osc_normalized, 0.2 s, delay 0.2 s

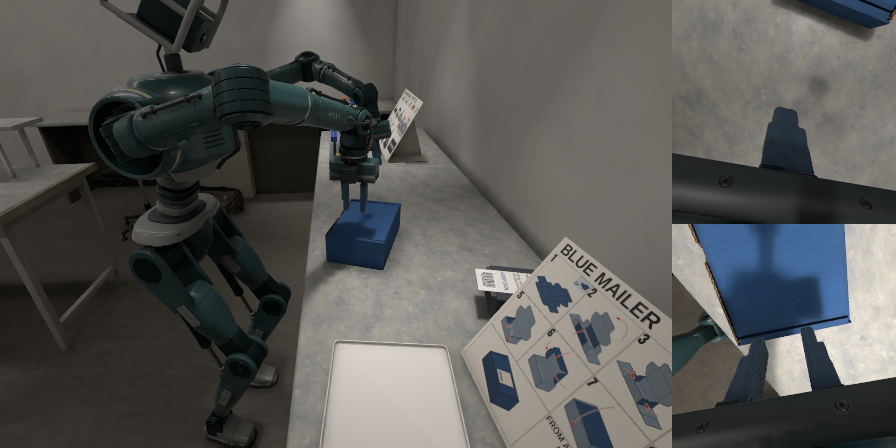R 475 -58 163, 0 1 -100, 99 -15 0, 32. L 509 260 173, 21 -4 -98, -98 3 -21, 0. Base. Camera 586 -865 551, -17 86 -47, 98 18 -4

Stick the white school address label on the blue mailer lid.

[0.000, -0.003, 0.001, 0.000, 0.000, 0.000, 0.97, 0.000, 0.000, 0.000, 0.000, 0.000, 0.000, 1.00, 0.000, 0.000, 0.000]
